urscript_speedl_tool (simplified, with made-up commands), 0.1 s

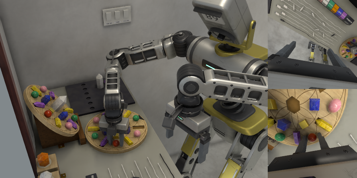R -102 895 936, 0 100 0, 97 0 -22, 37. L 118 598 608, 0 100 0, -60 0 80, 110. Base. Camera 1728, -2 56 83, 100 3 0

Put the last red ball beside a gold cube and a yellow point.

right: speedl(in_tool([0.006, -0.012, -0.008, 0.00, 0.00, 0.00]), a=5)
right: rq_move(158)
left: speedl(in_tool([0.000, 0.000, 0.000, 0.00, 0.00, 0.00]), a=5)
left: rq_move(0)
set_base([0.000, 0.000, 0.00])
